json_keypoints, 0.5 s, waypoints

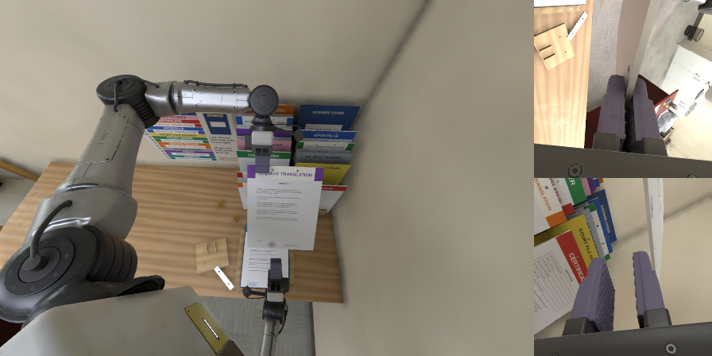R 248 37 256, 64 53 55, -42 -35 84, 20. L 395 228 514, -55 -44 -71, -55 -45 70, 4. Base. Head 42 62. Camera 208 43 948, 35 31 -88, 67 -74 0
{"right": {"points": [171.1, -26.7, 190.4, 256.7, 44.2, 239.9, 239.9, 30.3, 273.0]}, "left": {"points": [460.1, 281.2, 599.6, 388.1, 222.9, 522.5, 401.2, 233.6, 505.8]}, "base": [0.0, 0.0, 0.000], "head": [0.732, 1.081]}

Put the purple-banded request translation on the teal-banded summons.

{"right": {"points": [215.6, -1.5, 231.2, 292.5, 60.9, 301.7, 270.9, 43.3, 329.8]}, "left": {"points": [460.3, 282.5, 598.5, 388.7, 223.9, 521.4, 399.9, 233.0, 506.8]}, "base": [-0.1, -0.1, 0.000]}
